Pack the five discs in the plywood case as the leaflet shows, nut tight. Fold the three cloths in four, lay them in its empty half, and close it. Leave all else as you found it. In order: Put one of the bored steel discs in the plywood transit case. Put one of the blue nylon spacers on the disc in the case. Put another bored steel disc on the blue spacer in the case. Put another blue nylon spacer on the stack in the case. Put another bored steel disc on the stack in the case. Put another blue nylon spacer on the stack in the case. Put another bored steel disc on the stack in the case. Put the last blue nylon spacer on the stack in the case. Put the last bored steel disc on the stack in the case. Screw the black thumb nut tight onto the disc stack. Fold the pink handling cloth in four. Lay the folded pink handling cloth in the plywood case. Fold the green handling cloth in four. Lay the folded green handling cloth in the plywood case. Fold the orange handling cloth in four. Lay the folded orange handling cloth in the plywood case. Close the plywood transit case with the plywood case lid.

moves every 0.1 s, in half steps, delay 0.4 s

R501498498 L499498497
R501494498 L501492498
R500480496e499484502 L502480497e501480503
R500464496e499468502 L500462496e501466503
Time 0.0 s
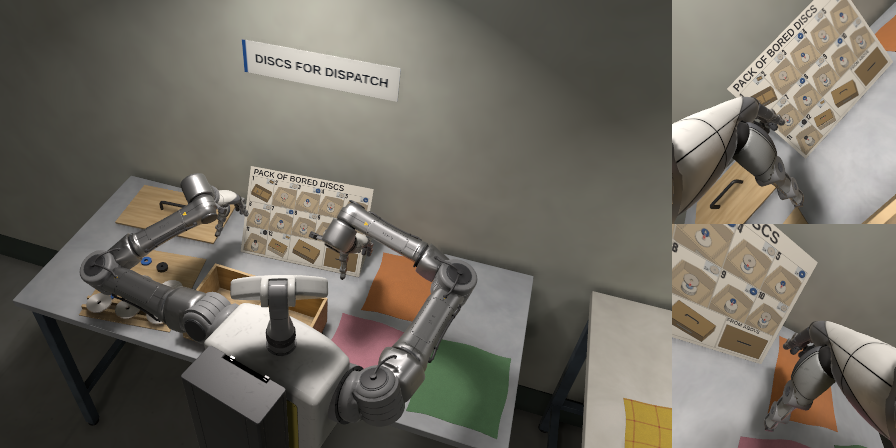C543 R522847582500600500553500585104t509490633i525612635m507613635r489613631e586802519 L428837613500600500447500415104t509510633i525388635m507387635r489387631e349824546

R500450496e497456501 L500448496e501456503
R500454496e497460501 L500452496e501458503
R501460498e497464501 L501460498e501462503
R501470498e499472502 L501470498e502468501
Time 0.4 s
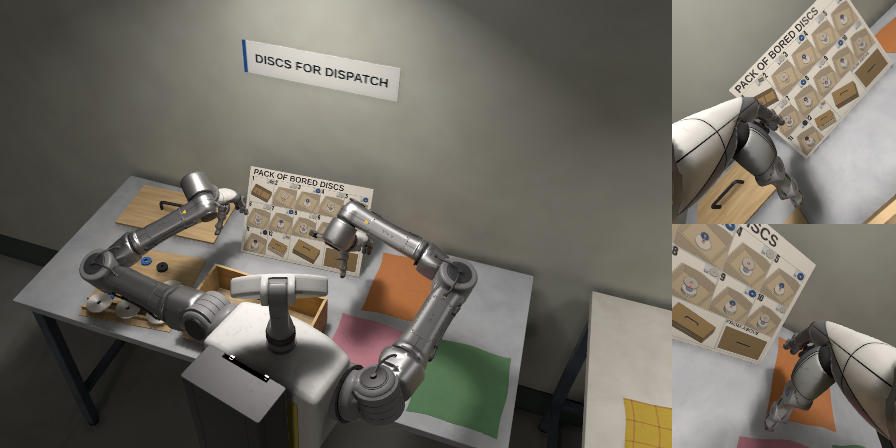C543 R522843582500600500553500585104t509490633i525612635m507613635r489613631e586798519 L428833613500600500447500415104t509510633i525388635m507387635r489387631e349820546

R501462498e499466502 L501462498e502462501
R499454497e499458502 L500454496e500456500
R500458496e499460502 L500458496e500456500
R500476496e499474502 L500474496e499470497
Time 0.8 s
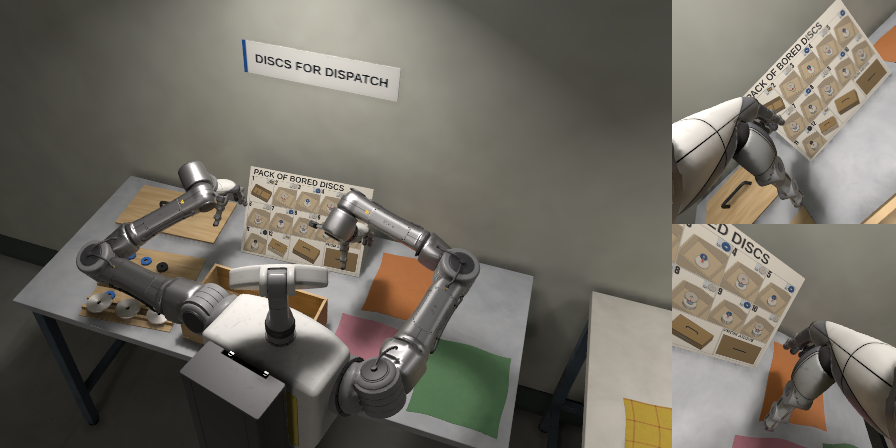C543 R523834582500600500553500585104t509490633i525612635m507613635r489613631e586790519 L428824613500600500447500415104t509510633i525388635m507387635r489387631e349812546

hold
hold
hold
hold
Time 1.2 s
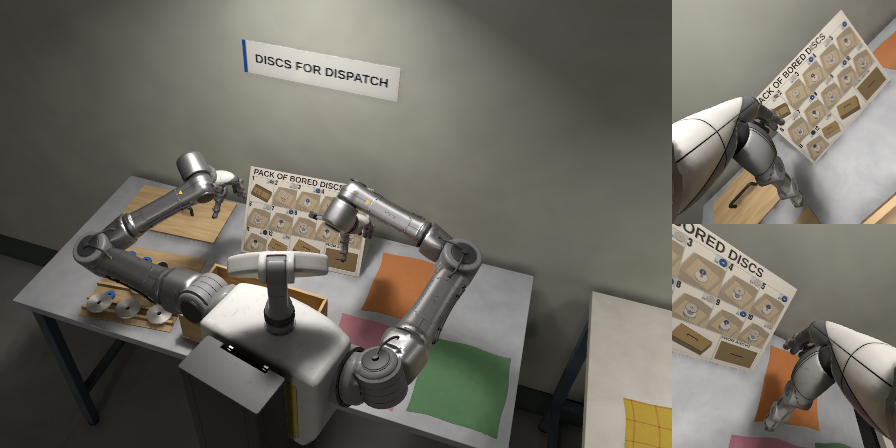C543 R522827582500600500553500585104t509490633i525612635m507613635r489613631e586782519 L428817613500600500447500415104t509510633i525388635m507387635r489387631e349804546

L500496496
B498501501
B492504503
B483510507
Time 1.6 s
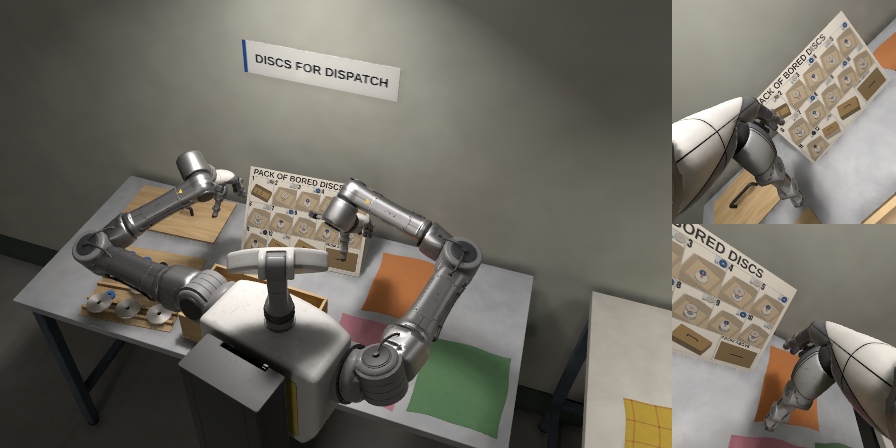C543 R522827582500600500553500585104t509490633i525612635m507613635r489613631e586782519 L428817613500600500447500415104t509510633i525388635m507387635r489387631e349804546

B473515511
B464520515
B457524519
B450527522
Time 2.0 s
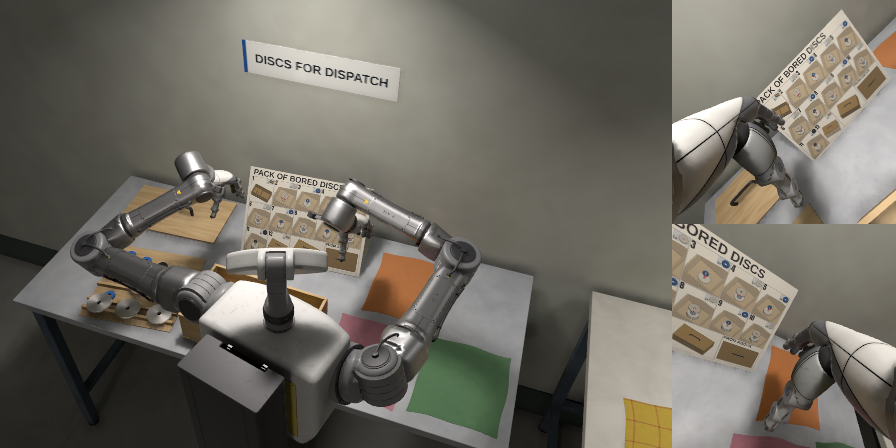C543 R519827581499600499552501585104t509490633i525612635m507613635r489613631e582782518 L424817611500600500448499415104t509510633i525388635m507387635r489387631e344804542

B445529523
B441532525
B440533526
B440532526
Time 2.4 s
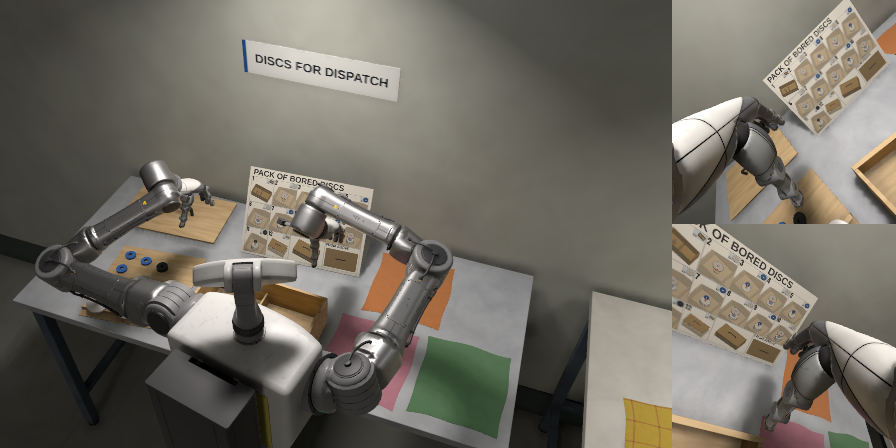C543 R493827573500600500548500588104t509490633i525612635m507613635r489613631e561782514 L397817598500600500452500412104t509510633i525388635m507387635r489387631e322804525

B441531525
B445530523
B450527522
B457524519
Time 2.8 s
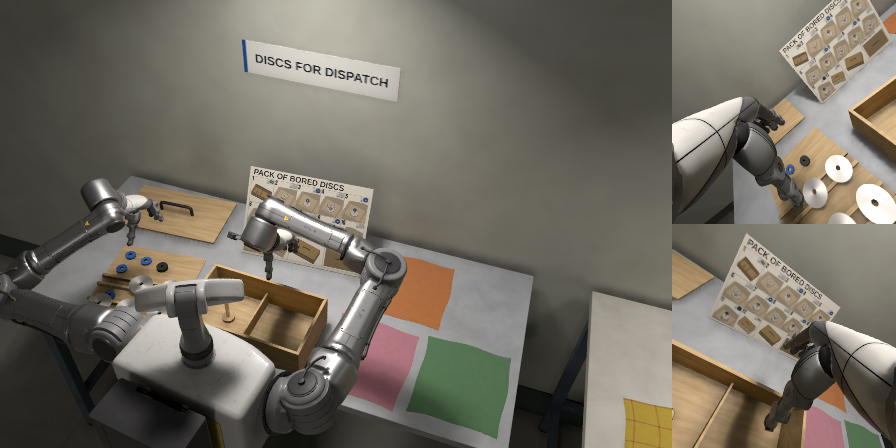C543 R459827559500600500541500591104t509490633i525612635m507613635r489613631e531782506 L361817578500600500459500409104t509510633i525388635m507387635r489387631e292804499

B464520515
B473515511
B483509508
B492504504
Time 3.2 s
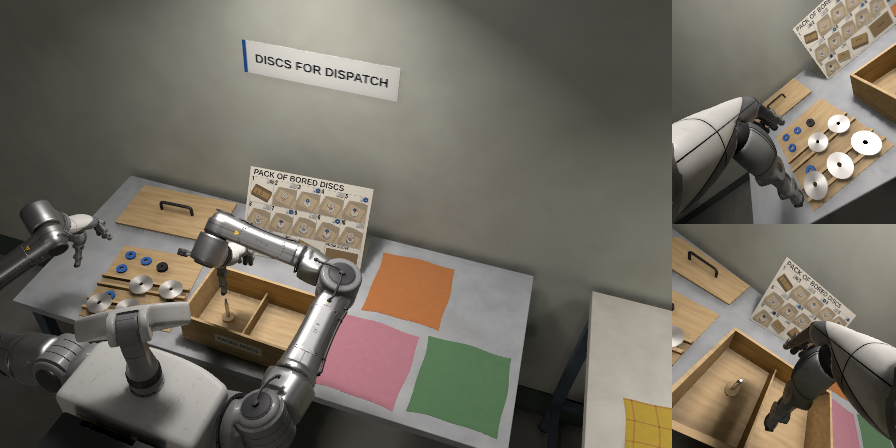C543 R431827546500600500535500594104t509490633i525612635m507613635r489613631e507782498 L332816558500600500465500406104t509510633i525388635m507387635r489387631e269803476

hold
hold
hold
hold
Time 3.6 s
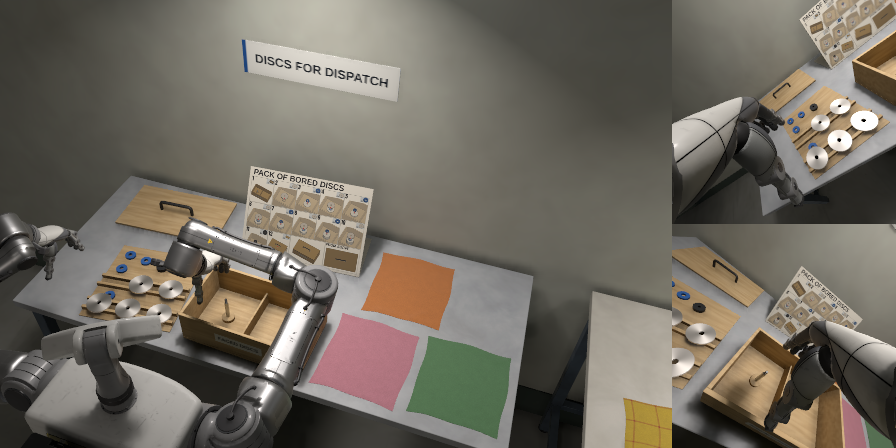C543 R421827540500600500533500594104t509490633i525612635m507613635r489613631e497782494 L322816550500600500467500406104t509510633i525388635m507387635r489387631e260803466

hold
hold
hold
hold
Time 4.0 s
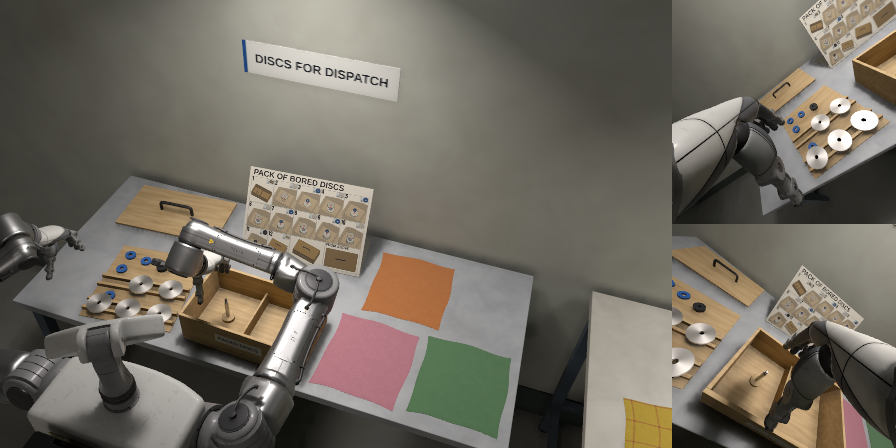C543 R421827540500600500533500595104t509490633i525612635m507613635r489613631e497782494 L322817550500600500467500406104t509510633i525388635m507387635r489387631e260804466

Lr500501500
Lr499519501
Lr499551488
Li501500500r500565456
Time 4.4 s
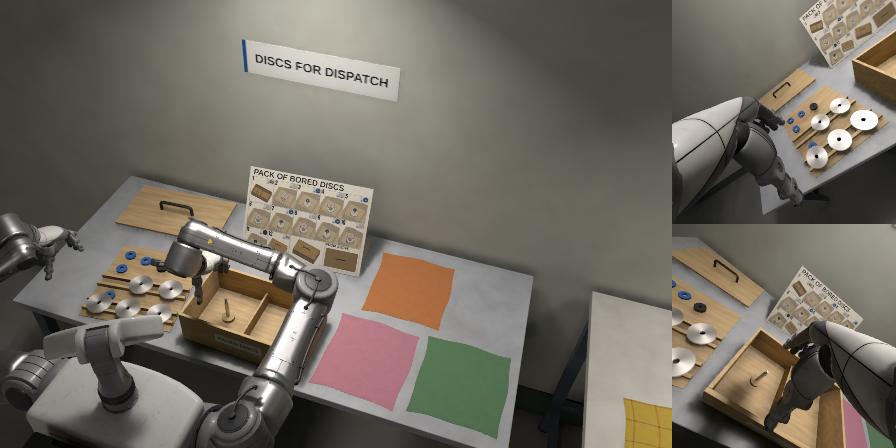C543 R421827540500600500533500594104t509490633i525612635m507613635r489613631e497782494 L322817550500600500467500406104t509510633i525388635m507387635r489387631e260804466

Lr501545447
Lr502516460
Lr501502484
Lr501501493
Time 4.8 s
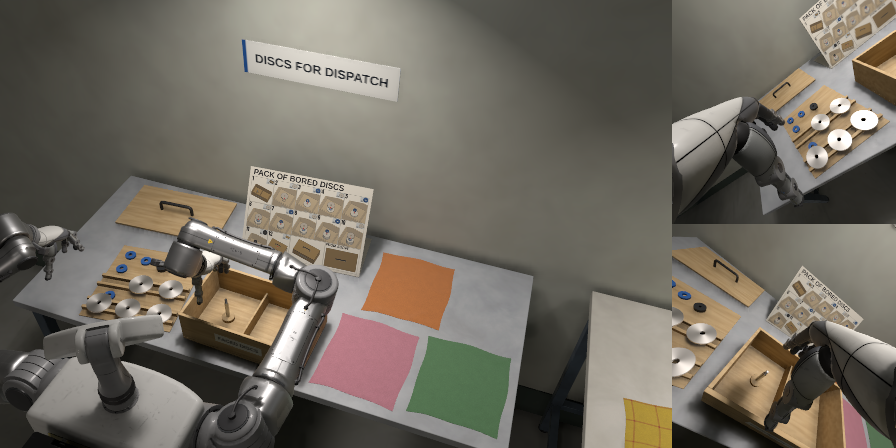C543 R421827540500600500533500594104t509490633i525612635m507613635r489613631e497782494 L322817550500600500467500406104t509510633i525388635m507387635r488441615e260804466

R502498497 L502498497t500497501i500502501m500501500r500499495
R513498494500498500500 L511504502t501493501i500505501m500505500
R529498489500496500500 L525512509500502500500i500505500
R551498483500494500500 L545524519m500505500
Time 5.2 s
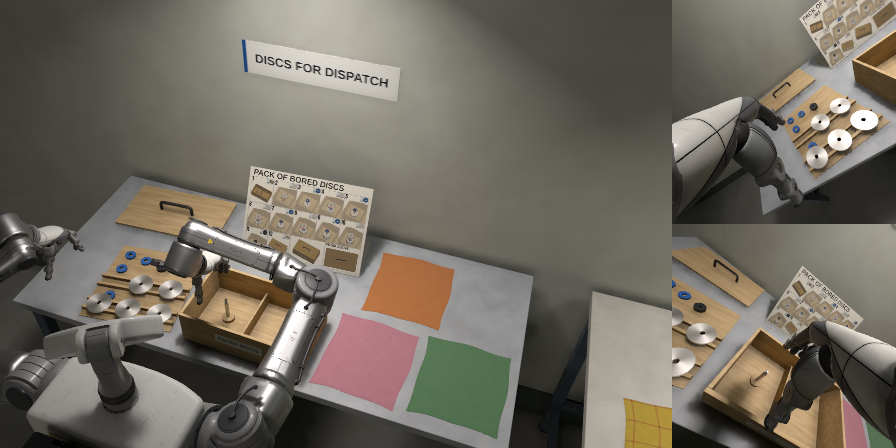C543 R421827540500600500533500594104t509490633i525612635m507613635r489613631e497782494 L322817550500600500467500406104t509510633i526388635m507387635r489458575e260804466

R568498479500494500500 L560534525500504500500t500498499i500497498m500505500
R578500476500492500500 L569538528t500498500
R582498473500490500500e581512452 L572540532503504499500t500501500i500492498m500501500
R585498473500490500500 L573542533503504499500t500491501i500497499m500504500r500500499e532514565
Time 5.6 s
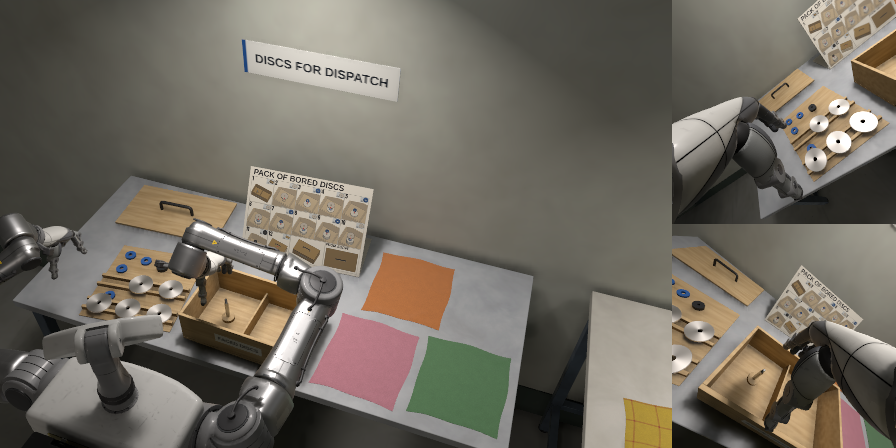C543 R426827539500600500530500595104t509490633i525612635m507613635r489613631e503782491 L327820553500600499466499406092t510503634i525397637m506393635r489456571e261801469

R584500474500490500500 L575544534503504499500t500499500i500493498m500501500r500501500
R586500475500492500500 L575546534501504498500i500499499
R586496475499492502500 L574542536501504498500i500502499r500500501
R584498474497490501500 L575544534503504499500
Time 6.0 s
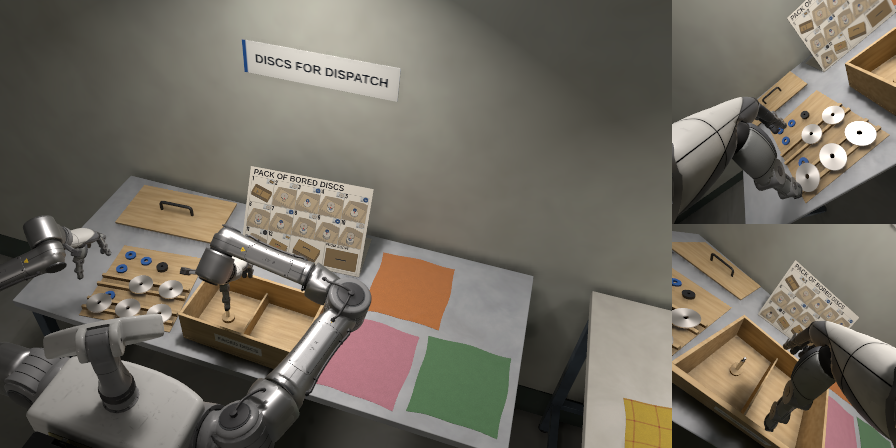C543 R444827534500600501524499597104t509490633i525612635m507613635r489613631e520783481 L341828560499600499464499407090t510501634i525392636m506397635r489456571e265797481

R582500473498490499500 L576544532503504499500i500504500
R584500474500492500500 L572546532503504499500t500491501i500503501m500504500r500500499
R585498473500492500500 L566552529503504499500t500501500i500502500m500499500
R585498473500490500500 L560560525503504499500m500499500
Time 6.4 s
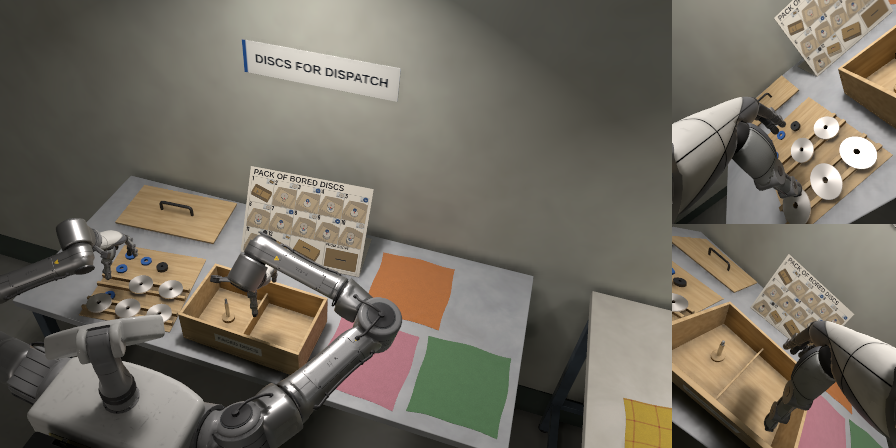C543 R461827530500600500517500599104t509490633i525612635m507613635r489613631e536784467 L356838568499600499461499408089t510501634i525394635m506397635r489457572e276809495

R584498474500490500500 L551568520
R581500475499492502500 L541574517r500500501
R576500477499492502500 L534574513
R559498481500494500500 L527562509
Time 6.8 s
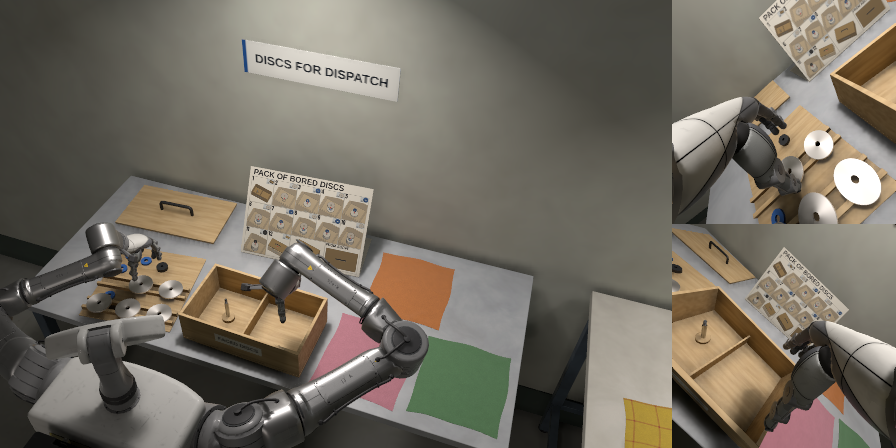C543 R479827525500600500510500599104t509490633i525612635m507613635r489613631e548783449 L370850575499600500458499409086t510500634i525397636m506397635r489457571e288821504

R542498487500496500500 L518544505
R521500491500498500500 L508522502
hold
hold
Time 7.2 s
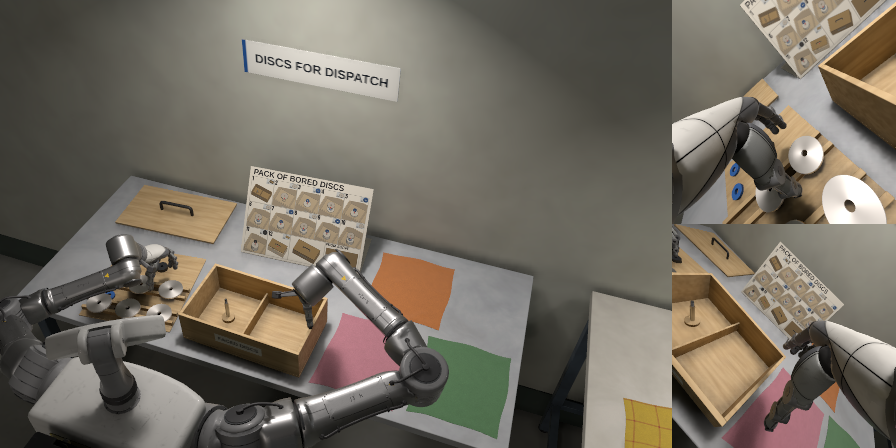C543 R495827521500600500504500600104t509490633i525612635m506613635r489613631e555782433 L378864579499600500458500409088t510501634i525397635m506397635r489457572e295831506

R498498499 L498498499
hold
hold
R499496497
L498496496
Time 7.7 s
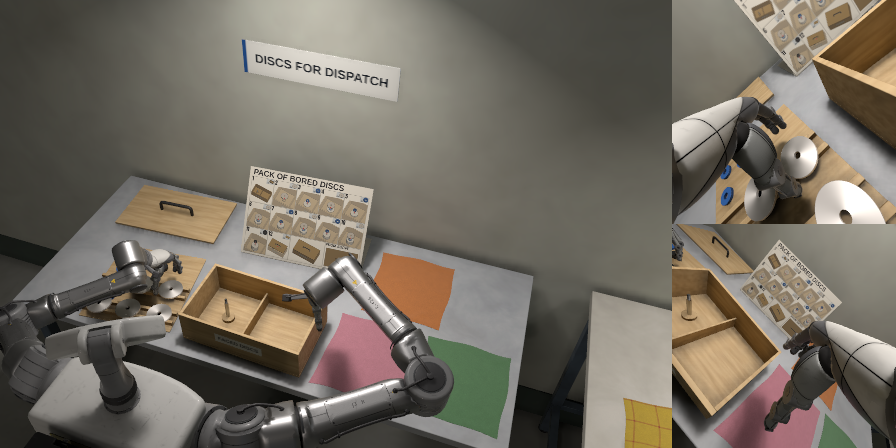C543 R498827520500600500503500600104t509490633i525612635m506613635r489613631e556782430 L379868579500600500458500409088t510501634i525397635m506397635r489457572e296833506

hold
hold
hold
L501504498
L501512498
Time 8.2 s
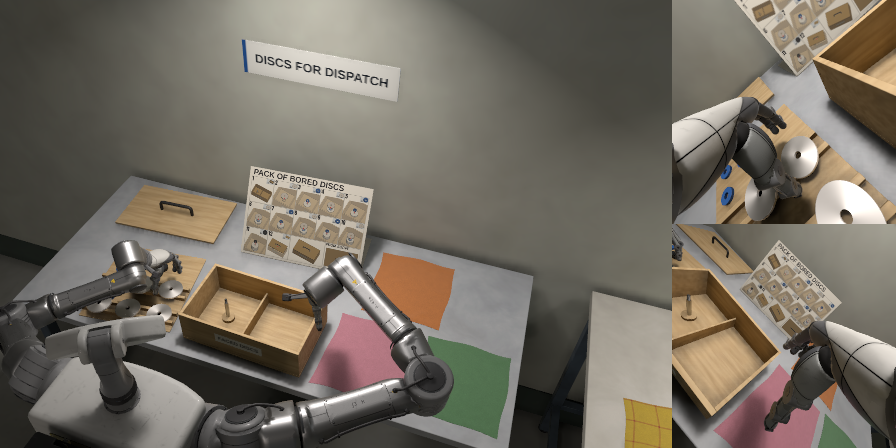C543 R498827520500600500503500600104t509490633i525612635m506613635r489613631e556782430 L379867579500600500458500409088t510501634i525397635m506397635r489457572e296833505

L501520498498500499500
L500526500
L502532501
L502530501
L500522500
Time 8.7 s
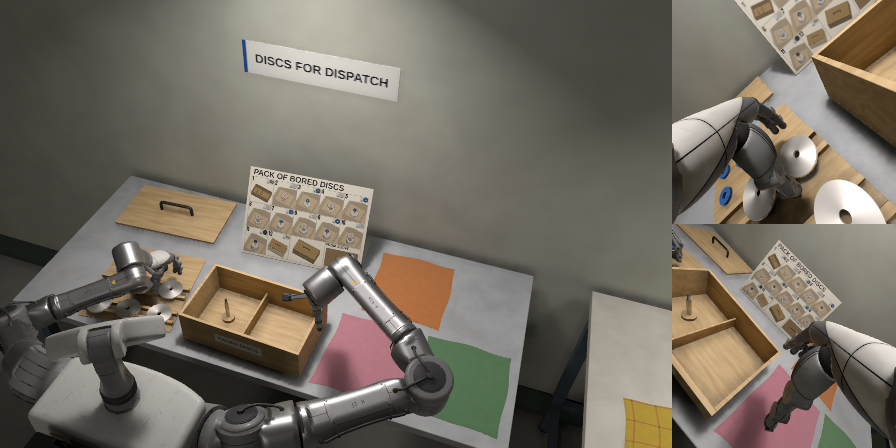C543 R498827520500600500503500600104t509490633i525612635m506613635r489613631e556782430 L379870579500600500458500409088t510501634i525397635m506397635r489457572e297834505

L498516499
hold
L501500498
L501498498
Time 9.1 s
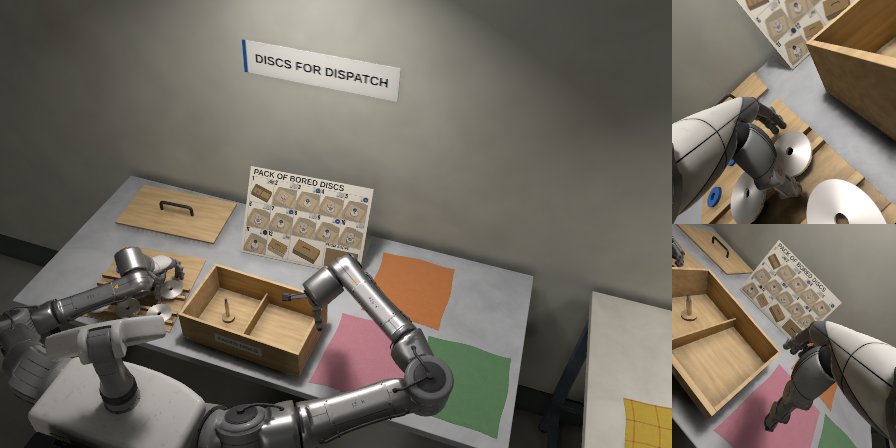C543 R498827520500600500503500600104t509490633i525612635m506613635r489613631e556782430 L379876580500600499458499409088t510501634i525397635m506397635r489457572e298837504

hold
Li500502500m500502500
Lt501496500i500505500m500505500
Lt501493500i501508500m500508500
Lt502490500i501510500m500510500
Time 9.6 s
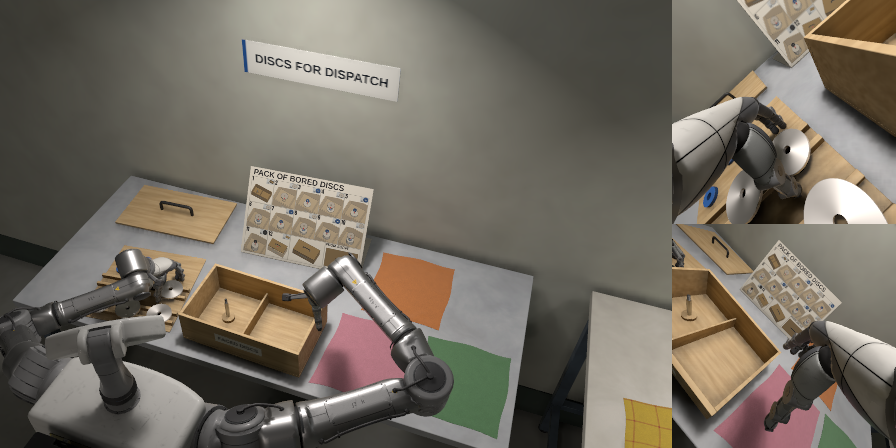C543 R498827520500600500503500600104t509490633i525612635m506613635r489613631e556782430 L379877580500600500458500409088t510501634i525397635m506397635r489457572e298838503

Lt502491500i500505500m500505500
Lt501497500i500505500m500499500
Lt500496500i499503500m500503500r500500499
Lt500484500i499508500m500509499r500500497
Lt501473498i499514500m500514498
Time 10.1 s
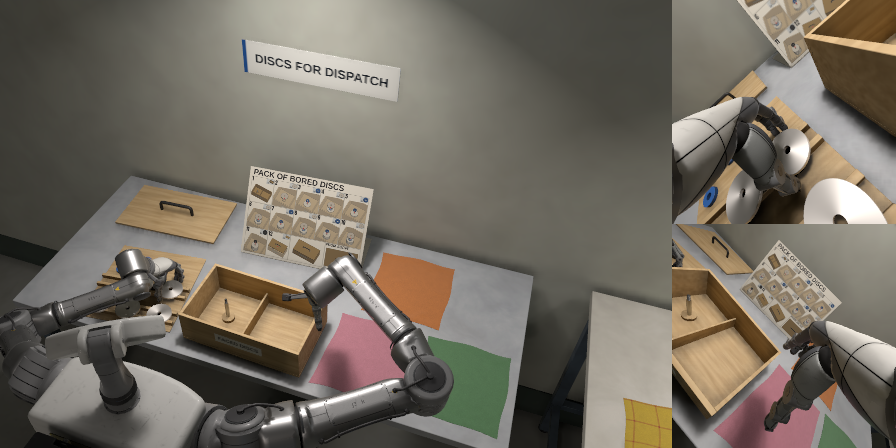C543 R498827520500600500503500600104t509490633i525612635m506613635r489613631e556782430 L379877580500600500458500409071t511493634i526406635m506406635r489457572e298838503

Lt501471496i499515499m500514497r500500497
Lt501470496i499516499m500515498r500500497
Lt501471496r500500497
Lt501471496r500500497
Lt501471496r500499497
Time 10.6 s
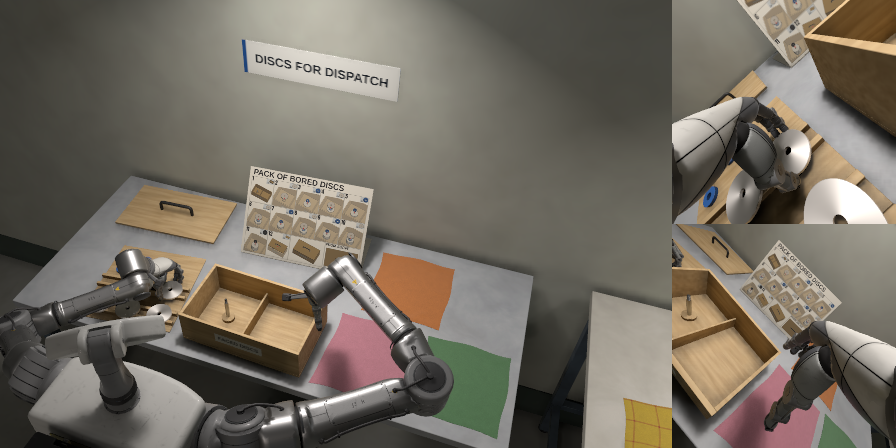C543 R498827520500600500503500600104t509490633i525612635m506613635r489613631e556782430 L379877580500600500458500409067t512491634i526408636m506408635r489457569e298838503

Lt501471496r500499497
L499496497t501471496r500499497
L499484497t501471496
L501468498t501471496m500514497r500499498
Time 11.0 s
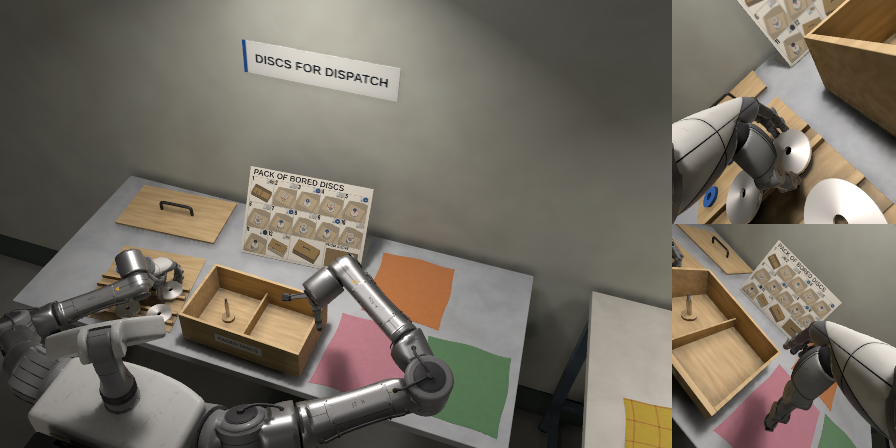C543 R498827520500600500503500600104t509490633i525612635m506613635r489613631e556782430 L379877580500600500458500409067t512491634i526408636m506408635r489456565e298838503

L502446497t501471496
L504432493t498511501i500496500m501496501r500501510
L513426489t496522503i501488501m501490503
L519440488500500500500t496520502m500490502r500501508
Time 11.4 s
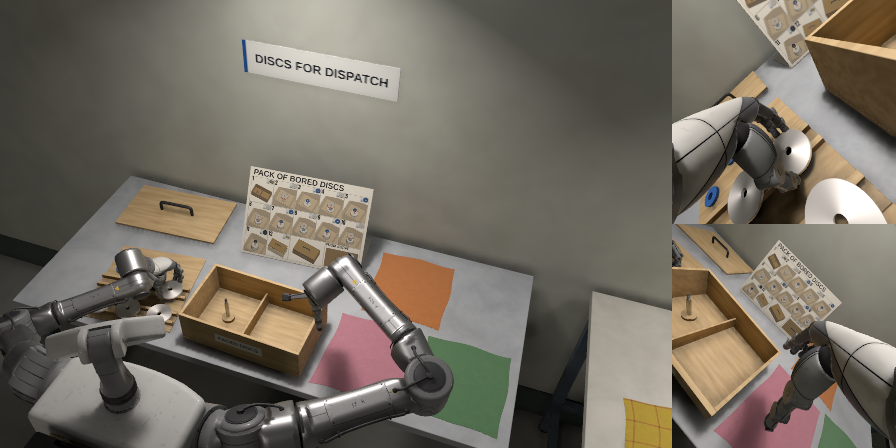C543 R498827520500600500503500600104t509490633i525612635m506613635r489613631e556782430 L379874580500600500458500409038t515473633i525419635m506418634r489455561e298837504

L511468493
hold
hold
L491500499m500501500
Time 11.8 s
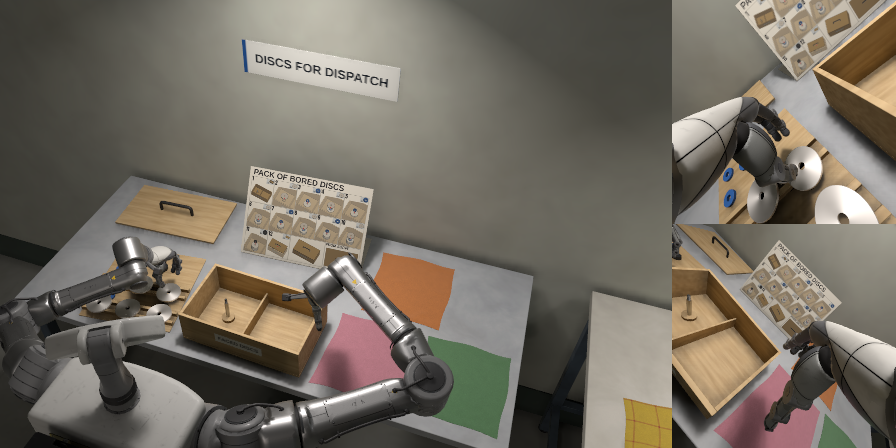C543 R498827520500600500503500600104t509490633i525612635m506613635r489613631e556782430 L382861578500600500458500409057t513485634i526412636m507412635r489456571e298831508

L482502503t500503500i500497500m500498500
L469506505t499506500i500493500m500494500
L460508509t499509500i500491500m500490500
L455510511t498511500i500490500m500489500
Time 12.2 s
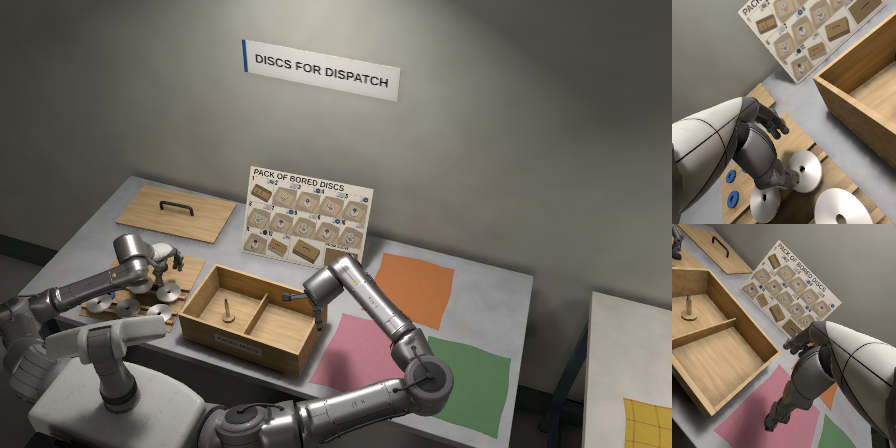C543 R498827520500600500503500600104t509490633i525612635m506613635r489613631e556782430 L382860578500600500458500409061t512488634i526411636m507410635r489456571e298831508

L452510512i500492500m500492500
L452510512
L450510511
L450510511
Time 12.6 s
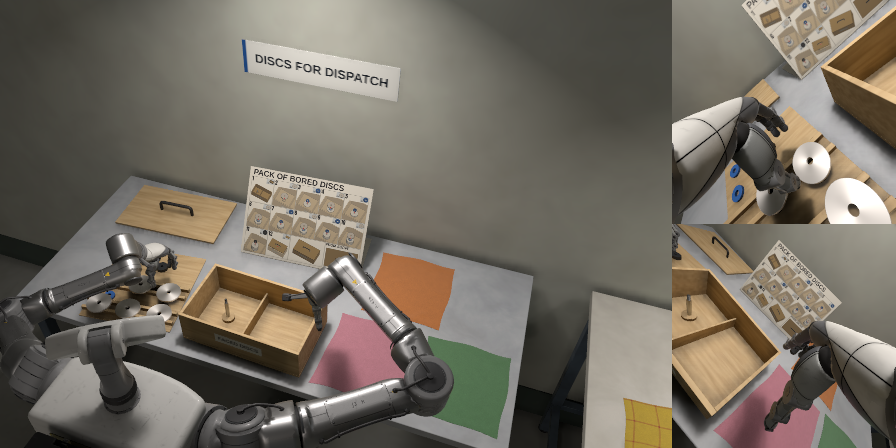C543 R498827520500600500503500600104t509490633i525612635m506613635r489613631e556782430 L374862580500600500458500409080t511497634i526401636m507400635r489456571e293829505

L452510512
L457514510
L463520509
L472528505
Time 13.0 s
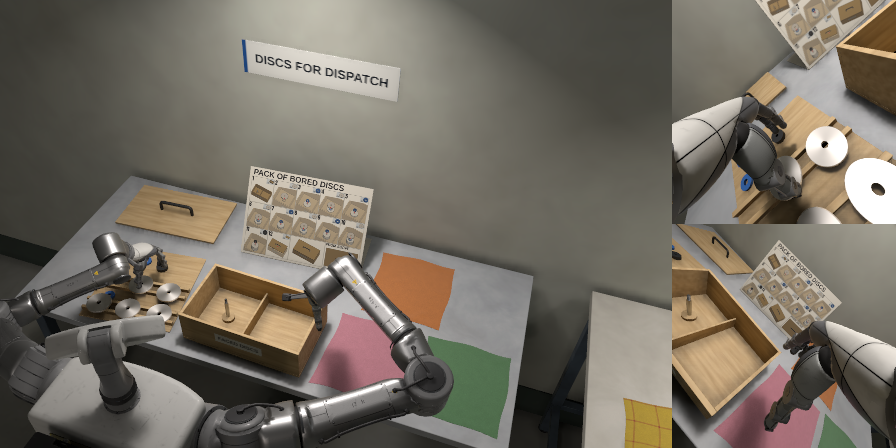C543 R498827520500600500503500600104t509490633i525612635m506613635r489613631e556782430 L363864583500600500458500409089t510501634i526396636m507396635r489456571e287827501

L483534502
L491540499
L497540498
L499534497
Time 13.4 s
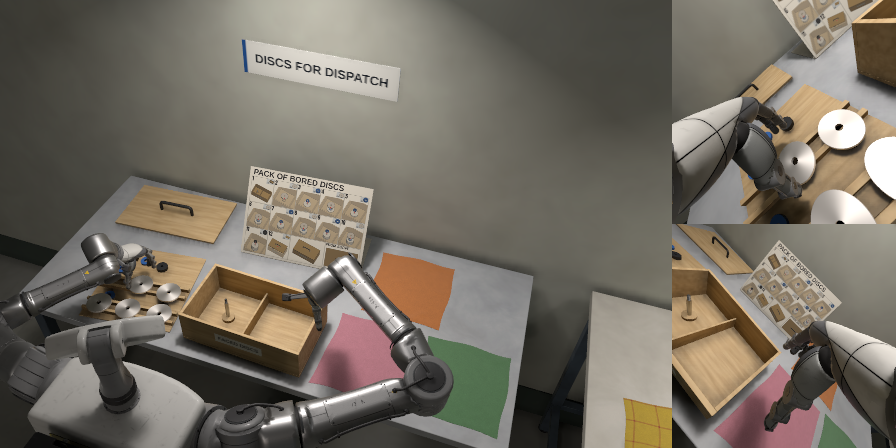C543 R498827520500600500503500600104t509490633i525612635m506613635r489613631e556782430 L356869585500600500458500409089t510501634i526396636m507396635r489456571e284827497

L501522498
L501510498
hold
hold
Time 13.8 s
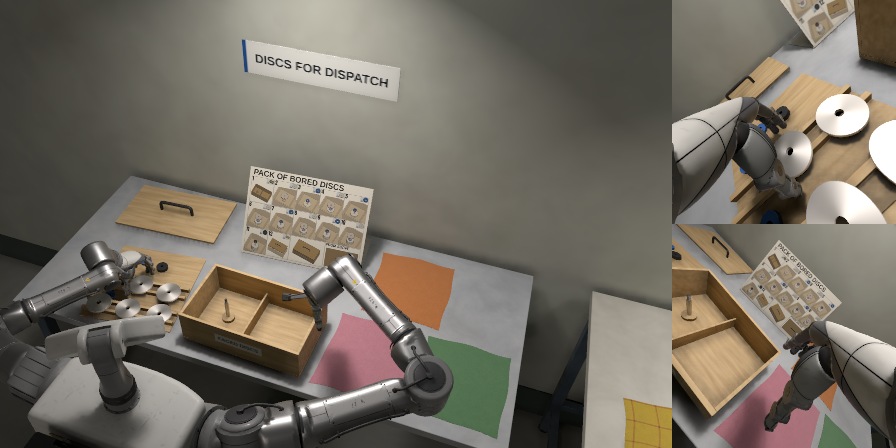C543 R498827520500600500503500600104t509490633i525612635m506613635r489613631e556782430 L354877585500600500458500409089t510501634i526396636m507396635r489456571e285831495

Lt500499500m500502500
Lt501496500i500504500m500505500
Lt501492500i500507500m500508500
Lt502490500i500510500m500510500
Lt502491500i500510500m500505500
Lt501496500i500503500m500505500
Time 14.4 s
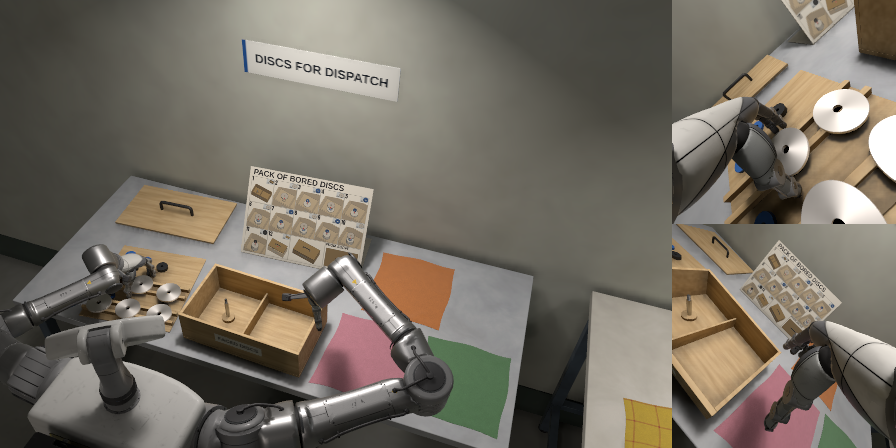C543 R498827520500600500503500600104t509490633i525612635m506613635r489613631e556782430 L354879585500600500458500409088t510501634i526396636m507397635r489456571e285832495

Lt500499500i500499500m500501500
Lt500493500i499502500m500504499r500500499
Lt501486500i499506500m500507499r500500497
Lt501482499i499508500m500509499
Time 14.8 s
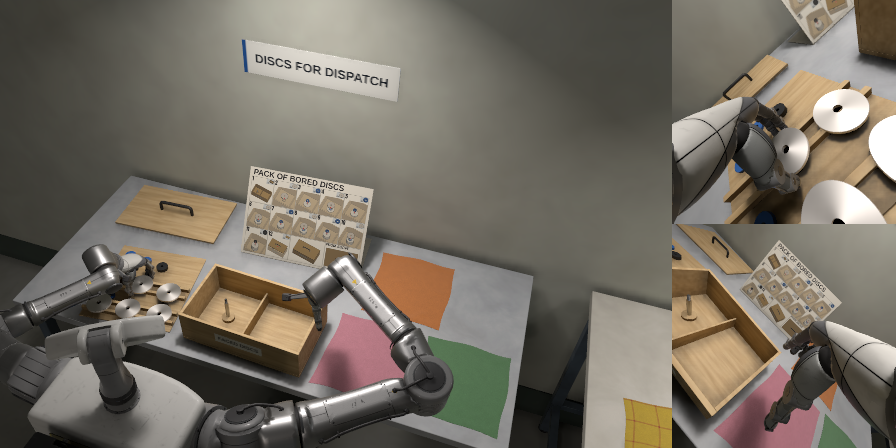C543 R498827520500600500503500600104t509490633i525612635m506613635r489613631e556782430 L354879585500600500458500409070t512493634i526406636m507406636r489456571e285832495

Lt501483499r500500497
Lt500483498i499512499m500508499r500500497
Lt500484498i499514499r500500497
Lt500487499i500509500m500502500r500500497
Lt499493499i500506500r500499497
Lt499495499i500504500m500498500r500499497
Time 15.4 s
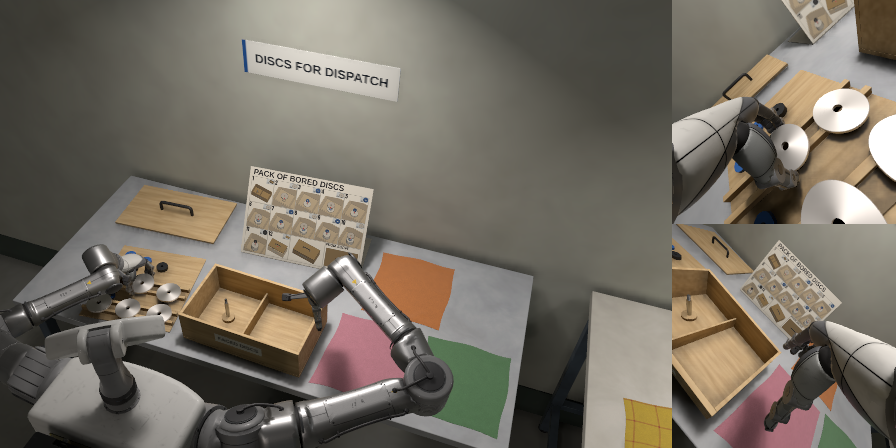C543 R498827520500600500503500600104t509490633i525612635m506613635r489613631e556782430 L354879585500600500458500409060t512487634i526407636m506413635r489456567e285832495

Lt498498499i499504500m500497500
Lt499498500i499503500r500499500
L501496498t499498500i499502500m500498501r500500502
Lt499498500i500502500m500498501r500500503
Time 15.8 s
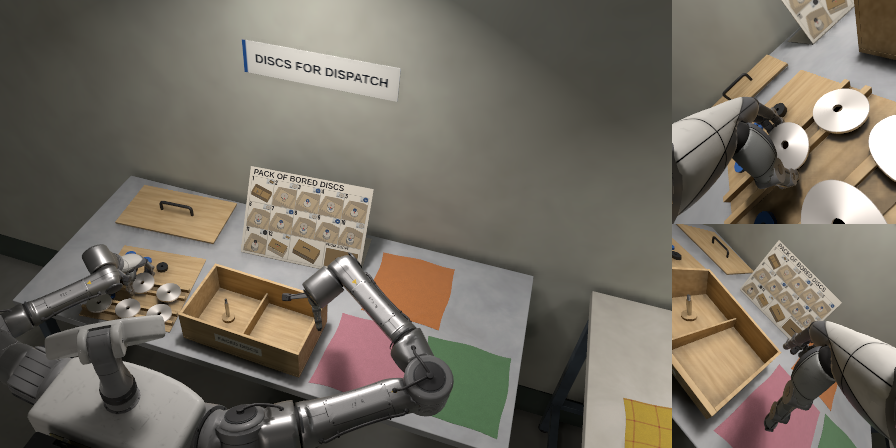C543 R498827520500600500503500600104t509490633i525612635m506613635r489613631e556782430 L354879585500600500458500409058t513486634i526409635m506416635r489456563e285832495

Lt499498500r500501503
Lt499498500i500501500r500501503
Lt499498500r500501503
L501494498t499498500
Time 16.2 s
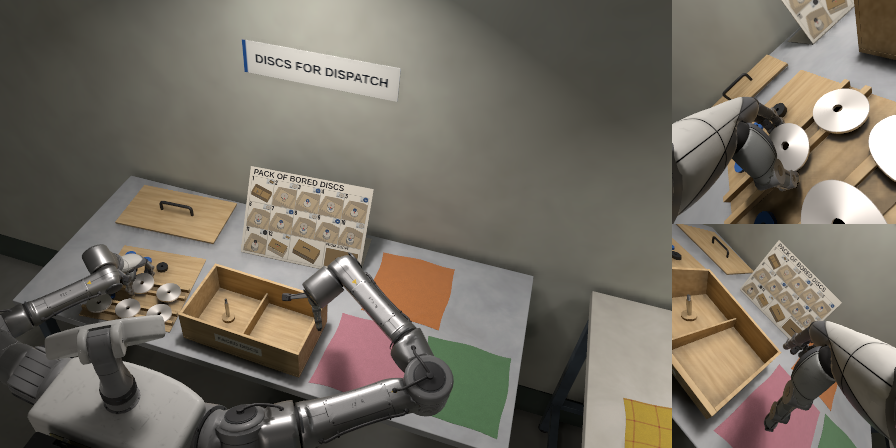C543 R498827520500600500503500600104t509490633i525612635m506613635r489613631e556782430 L355879585500600500458500409061t512489634i526409635m507413635r489455564e285832495

Lt499498500i500502500r500500502
L499490497t499496500
L500486496t499495500i500503500m500501500r500499499
L500484496t499495499r500499498
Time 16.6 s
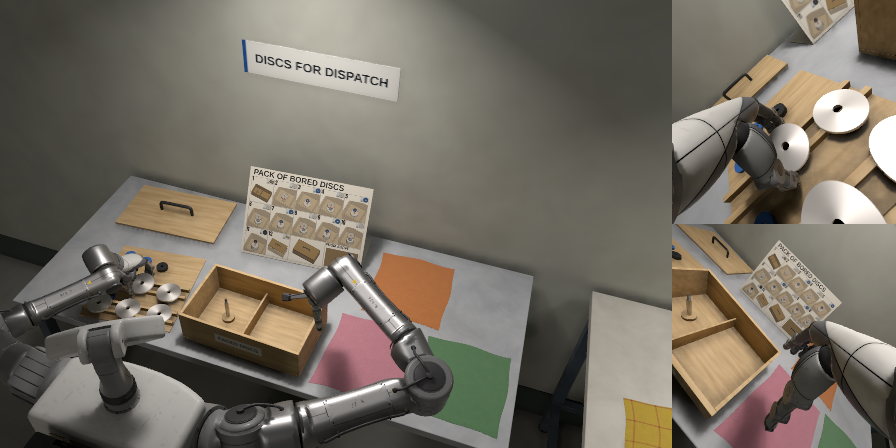C543 R498827520500600500503500600104t509490633i525612635m506613635r489613631e556782430 L355879585500600500458500409062t512489634i526409635m507412635r489456568e285832495

L501486498t499495499r500499497
L501488498t499497500i500503500m500501500
L499490497t500498500m500502499r500501500
L499492497r500501501
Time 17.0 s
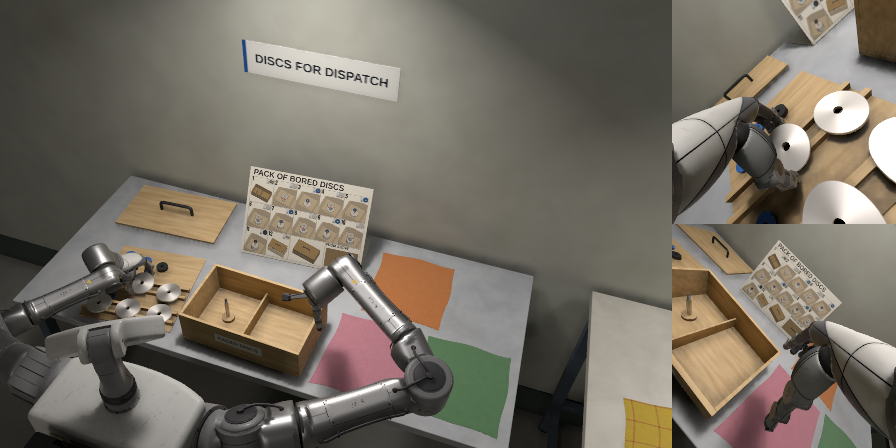C543 R498827520500600500503500600104t509490633i525612635m506613635r489613631e556782430 L355877585500600500458500409061t512488634i526409635m507413635r489456568e285831495

Lm500501500r500501502
Lt500503500i500499500m500497500r500501505
Lt499505500i500498500m500496500
Lr500500503
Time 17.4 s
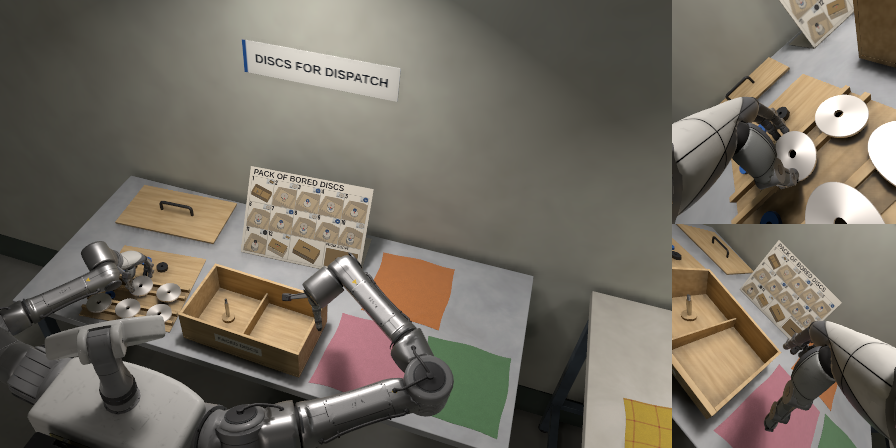C543 R498827520500600500503500600104t509490633i525612635m506613635r489613631e556782430 L355875585500600500458500409055t513484634i526412635m507414635r489456566e285830496

Lt499504500
Lt500501500
hold
L500496496t500503500i500496500m500496500
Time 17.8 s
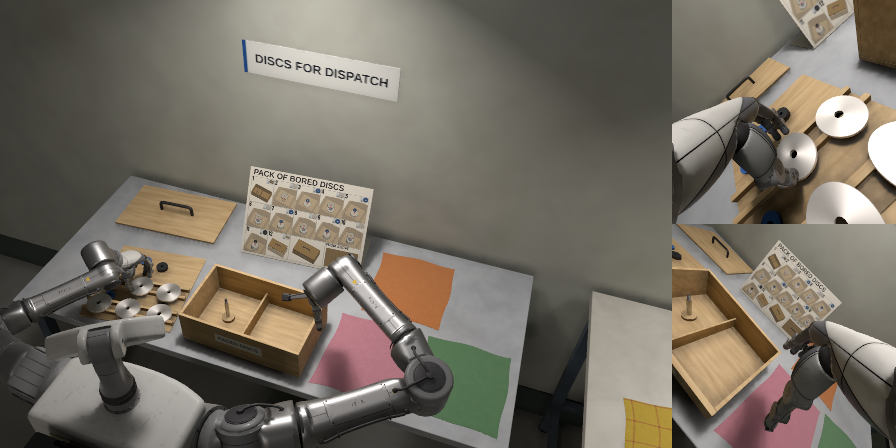C543 R498827520500600500503500600104t509490633i525612635m506613635r489613631e556782430 L355875585500600500458500409059t513487634i526411635m507412635r489457571e285830496

L501496494503500499500t499506500i500493500m500492500
L501496494503498499500t499509500i500490500m500490500
L502496492503498499500t499508500i500491500m500491500
L502496492503498499500
L502496492503498499500
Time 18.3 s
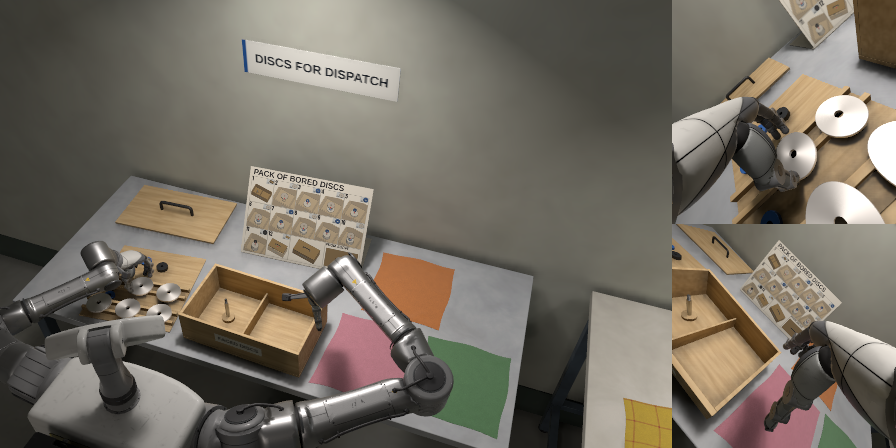C543 R498827520500600500503500600104t509490633i525612635m506613635r489613631e556782430 L355875585500600500458500409065t512490634i526409635m507409635r489457572e284830495

Lt500501500
L500498496503500499500
hold
hold
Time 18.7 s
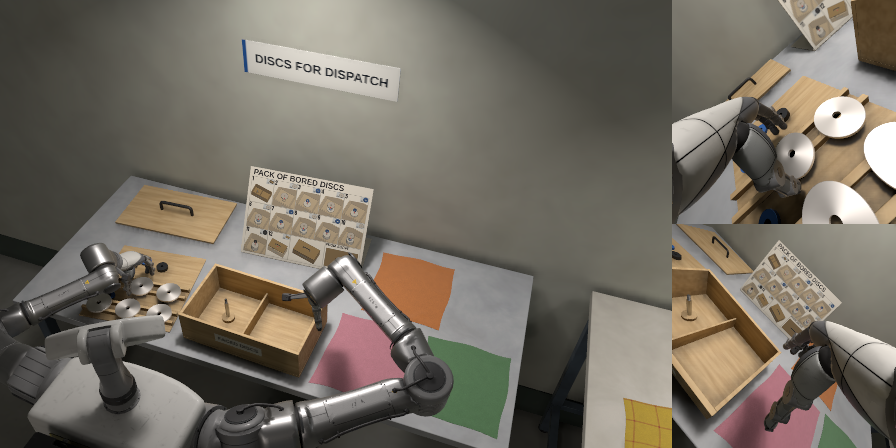C543 R498827520500600500503500600104t509490633i525612635m506613635r489613631e556782430 L355875584501600502460502409084t511499634i526398635m507398635r489457572e284831494

hold
hold
L501500498
L501504498
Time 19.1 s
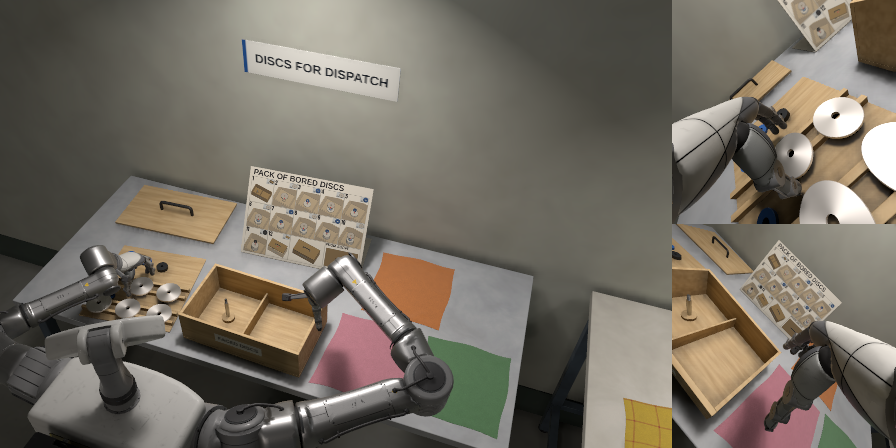C543 R498827520500600500503500600104t509490633i525612635m506613635r489613631e556782430 L355874583501600503460504408085t510500634i526398635m507398635r489457572e284831493

L499508497
L499510497
L498510499
L498508499
L499506497
L501504498
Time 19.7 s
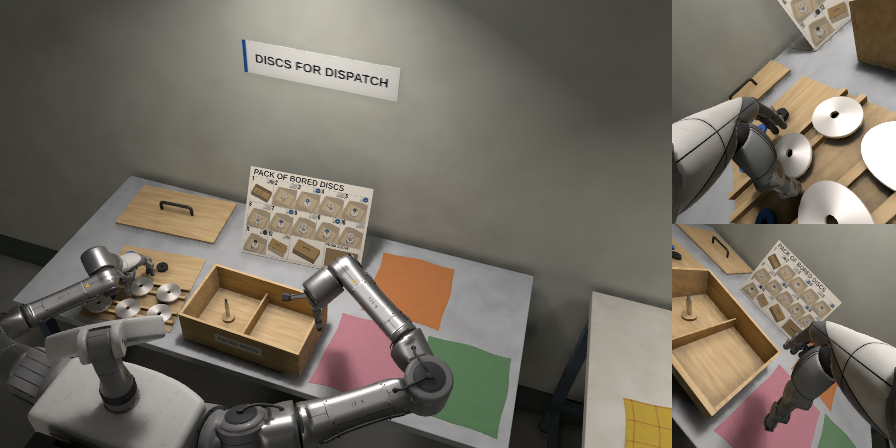C543 R498827520500600500503500600104t509490633i525612635m506613635r489613631e556782430 L355876583501600503460504408085t510500634i526398635m507398635r489457572e284832493

hold
hold
hold
Lt501497500i499503500m500503500
